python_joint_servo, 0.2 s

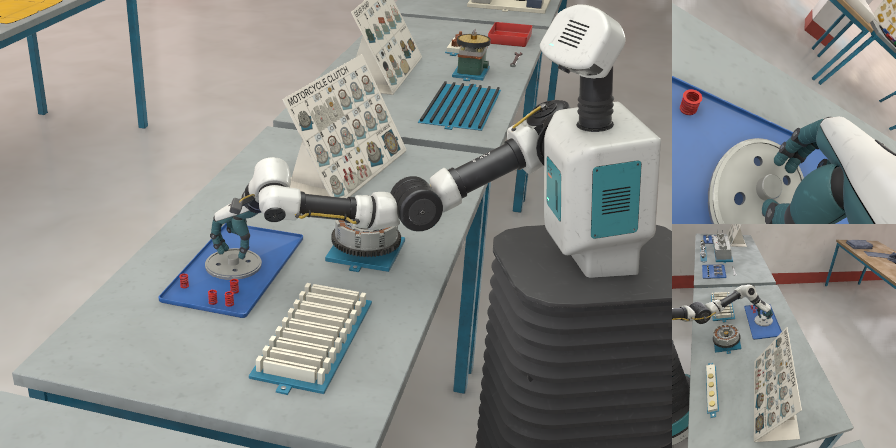R joints 66 -7 42 -29 -75 44, 732 -224 42, 0 0 -100, 78 -62 0, 36, tips 15 22 125, 23 72 125, 6 72 125, -10 40 66, -21 39 60. Torso joints 255. Base. Camera 722 1578 1054, -11 -88 -47, -99 12 1
arm.servo_j([1.152, -0.120, 0.740, -0.509, -1.310, 0.773])
arm.gripper.move(0.036)
arm.move_thumb(0.015, 0.022, 0.125)
arm.move_index(0.023, 0.072, 0.125)
arm.move_middle(0.006, 0.072, 0.125)
arm.move_ring(-0.010, 0.040, 0.066)
arm.move_little(-0.021, 0.039, 0.060)
torso.move(0.255)
base.move(0.000, 0.000, 0.000)

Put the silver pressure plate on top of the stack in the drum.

arm.servo_j([1.137, -0.120, 0.718, -0.517, -1.281, 0.797])
arm.gripper.move(0.028)
arm.move_thumb(0.015, 0.026, 0.125)
arm.move_index(0.023, 0.067, 0.125)
arm.move_middle(0.006, 0.068, 0.125)
